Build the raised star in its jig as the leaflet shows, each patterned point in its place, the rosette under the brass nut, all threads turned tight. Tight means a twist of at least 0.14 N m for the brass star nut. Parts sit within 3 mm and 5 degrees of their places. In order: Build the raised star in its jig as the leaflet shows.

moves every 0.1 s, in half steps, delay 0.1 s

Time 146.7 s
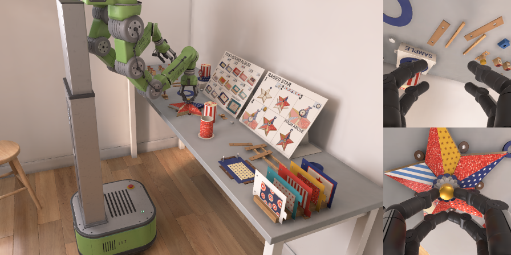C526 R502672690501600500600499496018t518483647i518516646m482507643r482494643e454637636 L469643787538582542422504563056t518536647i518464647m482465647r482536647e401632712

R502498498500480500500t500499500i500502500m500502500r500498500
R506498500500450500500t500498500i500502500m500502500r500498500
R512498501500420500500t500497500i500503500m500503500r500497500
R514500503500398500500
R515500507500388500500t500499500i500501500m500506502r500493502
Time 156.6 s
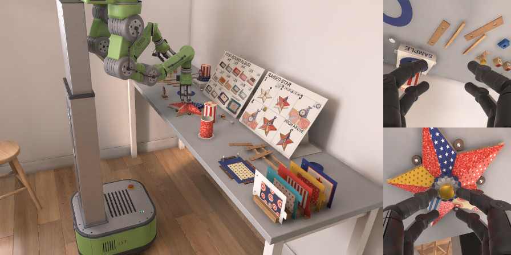C526 R498672694500600500521500402026t518479646i518521647m482521647r482480647e450620634 L469643787538582542422504563056t518536647i518464647m482465647r482536647e401632712

R502498494500468500500
R500498496500488500500
hold
hold
hold
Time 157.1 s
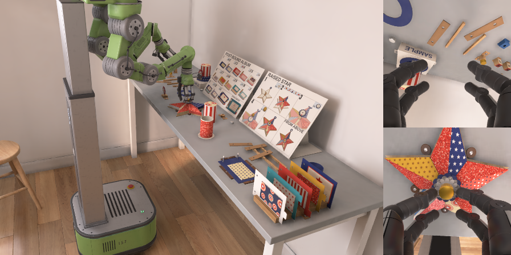C526 R498672693500600500549500413026t518479646i518521647m482521647r482480647e450619633 L469643787538582542422504563056t518536647i518464647m482465647r482536647e401632712

Rt500505500i500495500m500495500r500505500
hold
R498500500t500505500i500495500m500495500r500505500
Rt500502499i500497499m500497499r500504499
R500500498500502500500t500507497i500489496m500490496r500510496
R500500498500506500500t500511495i500481492m500484493r500516493
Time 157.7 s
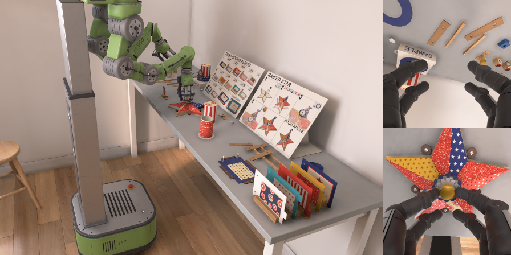C526 R498672693500600500549500413019t518483647i518518647m482515646r482485647e450619633 L469643787538582542422504563056t518536647i518464647m482465647r482536647e401632712

R498500502500524500500t500513495i500481492m500485493r500515493
R496498506500546500500t500514495i500480492m500489495r500511495
R495498510500576500500
R497500514500598500500
R499500516500610500500
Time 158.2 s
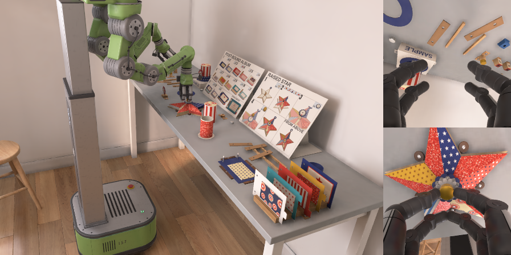C526 R497672695500600500507500400016t518484646i518516646m482506642r482494642e451621635 L469643787538582542422504563056t518536647i518464647m482465647r482536647e401632712

R503500516500614498500
R507500514500616500500
R511500511500616500500
R513500509500616500500
R515498507500616500500
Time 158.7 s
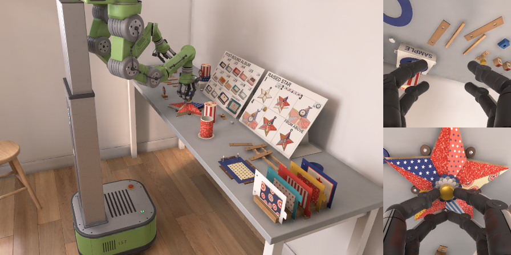C526 R499672699500600500423500436016t518484646i518516646m482506642r482494643e453624638 L469643787538582542422504563056t518536647i518464647m482465647r482536647e401632712

R516500503500616500500i500481492m500492497r500508497
R518500499500614500500
R518498495500616498500
R515498491500616498500
R513500487502616500500t500512495i500483493m500493497r500507497
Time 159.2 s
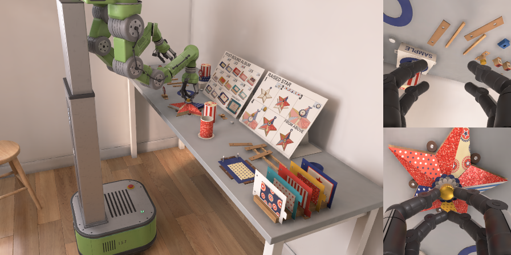C526 R504672699500600500407500536016t518484646i518516646m482506643r482494643e457627641 L469643787538582542422504563056t518536647i518464647m482465647r482536647e401632712

R511500485502616500500t500511495m500494497r500506497
R507500483500614500500t500511496i500484494
R504500480500616500500m500495498
R500500480500616500500t500512495i500483493m500493497r500507497
R496500480500616500500
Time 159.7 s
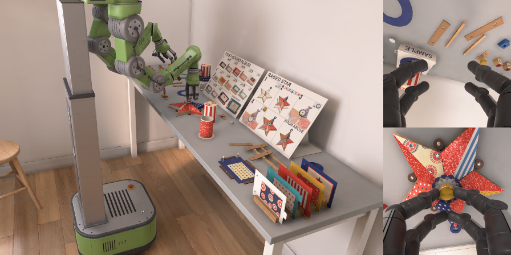C526 R507672695500600500497500600016t518484646i518516646m482506643r482494643e458632639 L469643787538582542422504563056t518536647i518464647m482465647r482536647e401632712

R493500481500616500500
R489500483500614500500
R487500485500614500500
R483500489500614500500
R483500491500606500500
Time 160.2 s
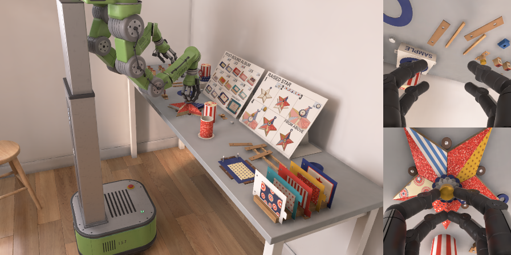C526 R505672691500600500580499561016t518484646i518516646m482506643r482494643e456635637 L469643787538582542422504563056t518536647i518464647m482465647r482536647e401632712

R486500495500592502500
R490500497500562502500
R494500498500532500500i499482493
R496500498500514500500i499482493
Ri499482493
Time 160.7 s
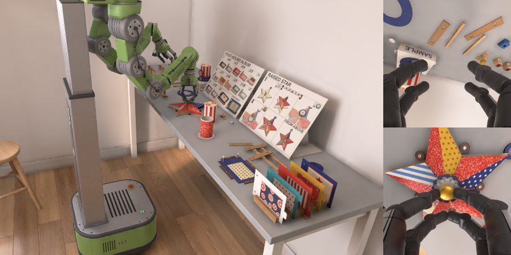C526 R502672690500600501600500496016t518484646i518516646m482506643r482494643e454638636 L469643787538582542422504563056t518536647i518464647m482465647r482536647e401632712

Ri499482493
hold
Rt501509497i499486495m500495498r500505498
Rt500503499i500495498m500498499r500502499
R500498498500498500500t500499500i500501500m500501500r500499500
R500498500500490500500t500499500i500501500m500501500r500499500
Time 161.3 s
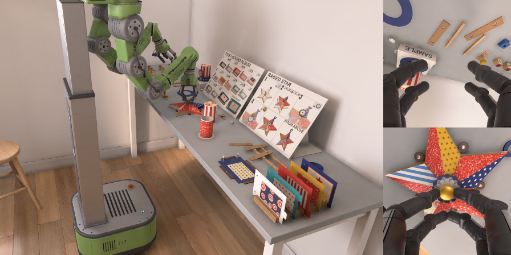C526 R502672690500600501600500494017t518484646i518516646m482506643r482494643e454638636 L469643787538582542422504563056t518536647i518464647m482465647r482536647e401632712

R502498500500480500500t500498500i500501500m500502500r500498500
R506498500500452500500t500498500i500502500m500502500r500498500
R512498499500422500500t500496500i500503500m500504500r500496500
R514498503500400498500t500498500i500503500m500503500r500497500
R515498507500390498500i500501500m500506501r500493501
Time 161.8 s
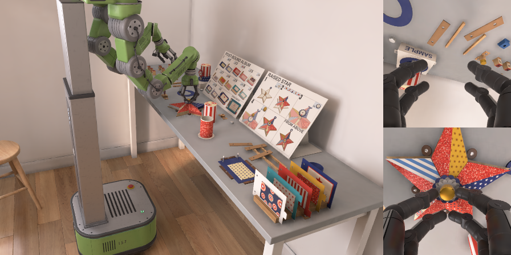C526 R503672691500600500596500528024t518480647i518520647m482509643r482491643e455636637 L469643787538582542422504563056t518536647i518464647m482465647r482536647e401632712

R513498511500384500500m500507502r500492502
R509498513500382500500m500508503r500492503
R505498514502382500500m500506502r500494502
R501500516502382500500
R499500516500384500500
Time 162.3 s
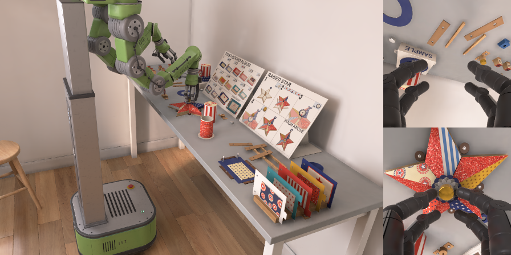C526 R507672694500600500523500597026t518479647i518521647m482519646r482481646e458633639 L469643787538582542422504563056t518536647i518464647m482465647r482536647e401632712

R495498516500384500500m500501500
R491498515500382500500r500499500
R487498513502382498500
R483498509502384500500
R482498505500384500500
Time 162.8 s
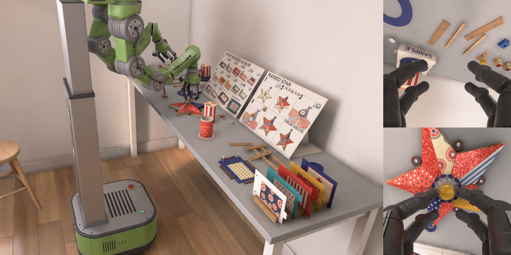C526 R505672699500600500425500566026t518479647i518521647m482520646r482479646e457629641 L469643787538582542422504563056t518536647i518464647m482465647r482536647e401632712

R482498503500382500500
R480500498500382500500
R479500494500382500500
R481498491500384500500
R485498487502384500500
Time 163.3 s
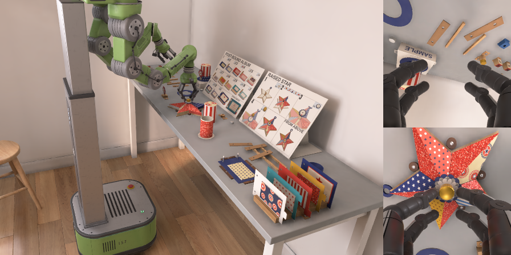C526 R500672699500600500407500464026t518479647i518521647m482520646r482479646e454626640 L469643787538582542422504563056t518536647i518464647m482465647r482536647e401632712

R487498483502382500500
R489498481500382500500
R493498481500382500500
R498500480500384500500
R502500480500384500500
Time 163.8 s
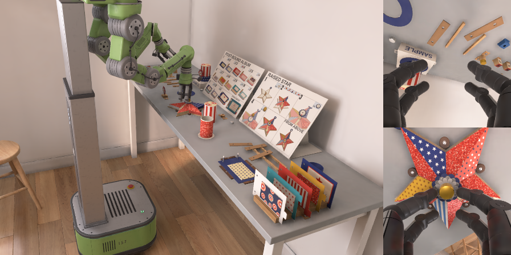C526 R497672695500600500498500400026t518479647i518521647m482520646r482479646e451623634 L469643787538582542422504563056t518536647i518464647m482465647r482536647e401632712

R505500482500392500500
R505498486500408500500
R505498490500438500500e500476496 Le500502500
R502498494500466500500
R500500498500486500500
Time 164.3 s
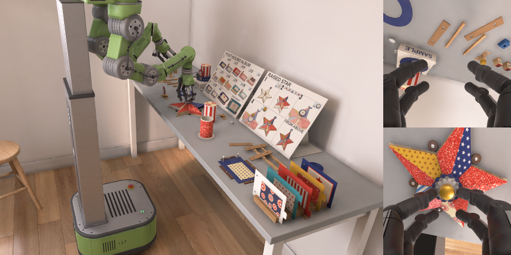C526 R499672692500600500568500427026t518479647i518521647m482520646r482479646e450619632 L469643787538582542422504563056t518536647i518464647m482465647r482536647e401632712

hold
hold
hold
R500498496t501505500i500495500m500496500r500504500
hold
Rt500505500i500495500r500504500
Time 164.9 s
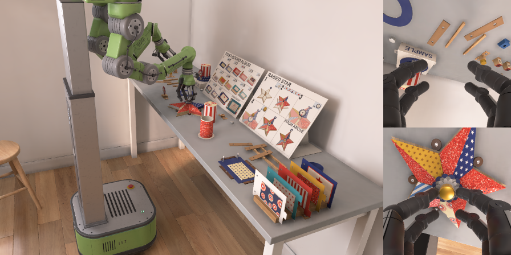C526 R499672692500600500572500431021t518482647i518519647m482519646r482481646e450618632 L469643787538582542422504563056t518536647i518464647m482465647r482536647e401632712

Rt500499500i500499500m500496500r500504500
R500498498500502500500t500505498i500492497m500494498r500506498
R498498498500506500500t500511496i500485494m500488495r500513495
R496500500500524498500t500515494i500480491m500484492r500517492
R494500504500548498500m500488494r500513494
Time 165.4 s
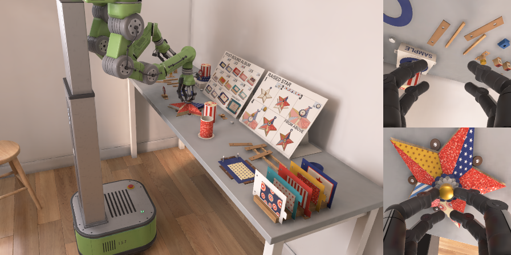C526 R499672692500600500567500426017t518483647i518516646m482507642r482494642e450618632 L469643787538582542422504563056t518536647i518464647m482465647r482536647e401632712

R493498509502578500500t500515494i500480492m500491497
R493498513502600500500r500508497
R495498516500612500500
R499498516500616500500
R503498516500618500500
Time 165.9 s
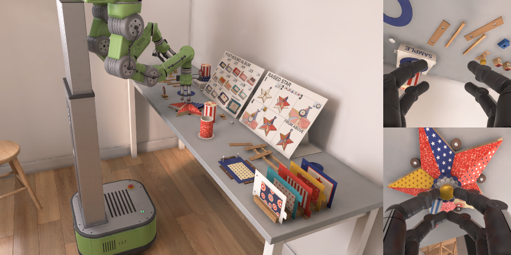C526 R498672695500600500495500400016t518484646i518516646m482506643r482494643e451621634 L469643787538582542422504563056t518536647i518464647m482465647r482536647e401632712

R507498516500618500500
R511498513500618500500
R513498509500618500500t500514495i500481492m500493497r500507497
R517498507502616500500
R516498503502616500500t500513495m500494497r500506497
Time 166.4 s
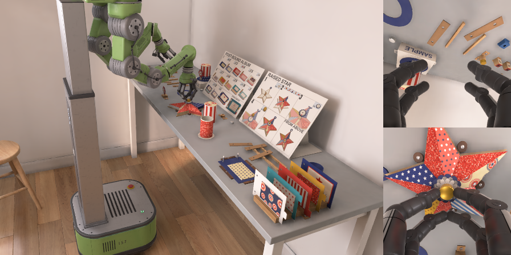C526 R501672699500600500405500468016t518484647i518516647m482506643r482494643e455625639 L469643787538582542422504563056t518536647i518464647m482465647r482536647e401632712

R518498499500618500500t500512495i500482493m500495498
R518500495500618500500t500511495i500484493m500496498r500504498
R517500491500618500500t500510496i500485494m500497499r500503499
R513498487500618500500m500498499
R511498485500616500500m500497498
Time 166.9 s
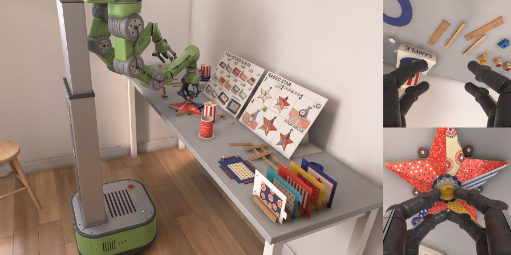C526 R505672699500600500420500560017t518484647i518517647m482506643r482493643e457628641 L469643787538582542422504563056t518536647i518464647m482465647r482536647e401632712

R509500483500616500500i499484494r500504498
R505500482500608500500
R501498484500592500500
R499498488500562500500t500511496i499483494m500495499r500505498
R499500492500534500500t501512495i499483493m500495498
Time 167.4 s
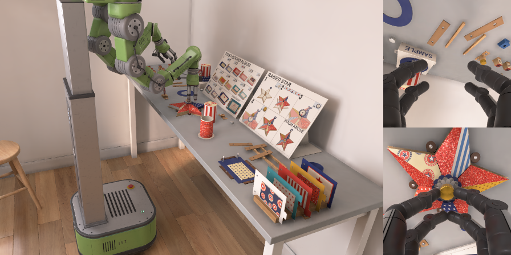C526 R507672695500600500502500600017t518484647i518516647m482506643r482494643e457631639 L469643787538582542422504563056t518536647i518464647m482465647r482536647e401632712

R500500496500514500500i499482493
Ri499483494
Rt500511496i499483494m500496498r500504498
hold
Rt500514494i499479491m500493496r500508496
Rt500523489i499468483m500481489r500520489
Rt500529484i499460475m500474482r500527482
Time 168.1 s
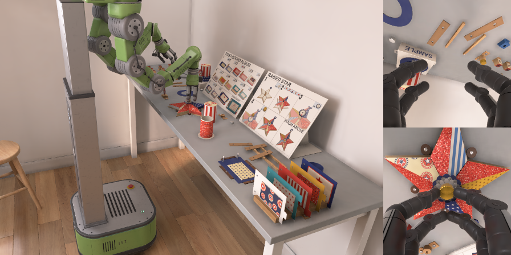C526 R507672694500600500512500599016t519484647i518516647m482506643r482494643e457632639 L469643787538582542422504563056t518536647i518464647m482465647r482536647e401632712

Ri499460475m500474483
Rt500529484i499459475m500473483r500527482
Ri499459475
Ri499459475
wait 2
R498500498500504500500
R498500496500510500500
R498500494500522500500
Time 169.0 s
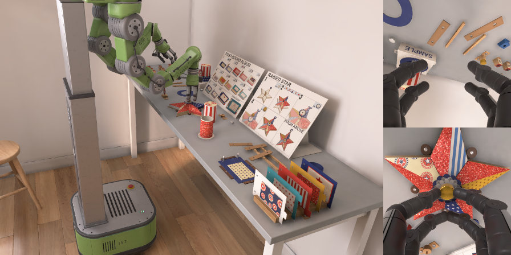C526 R507672694500600500512500599015t518485646i518516646m482505642r482495642e457632639 L469643787538582542422504563056t518536647i518464647m482465647r482536647e401632712

R497500492500536500500
R497500490500546500500
R495500490500552500500
R495500490500552500500
R495500490500552500500
